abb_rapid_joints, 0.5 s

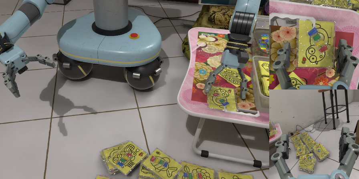R joints 30 -2 82 86 -58 99, 612 -27 392, 51 86 -7, 82 -51 -24, 104. L joints -14 63 99 53 -24 -164, 411 517 271, 48 -6 -87, 3 -100 9, 97. Torso joints 18. Camera 1100 376 832, -74 -18 -65, -23 97 0
T_ROB_R: MoveAbsJ [29.6,-2.5,81.7,86.3,-58.5,99.5], vmax, fine, tool0;
T_ROB_R: g_MoveTo 104.0;
T_ROB_L: MoveAbsJ [-14.4,63.0,98.9,53.4,-24.0,-164.2], vmax, fine, tool0;
T_ROB_L: g_MoveTo 96.6;
Set_torso [17.9];

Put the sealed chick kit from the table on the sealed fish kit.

T_ROB_R: MoveAbsJ [29.6,-2.5,81.7,86.2,-58.4,99.5], vmax, fine, tool0;
T_ROB_L: MoveAbsJ [-14.2,63.0,98.7,54.8,-24.0,-165.4], vmax, fine, tool0;
T_ROB_L: g_MoveTo 63.6;
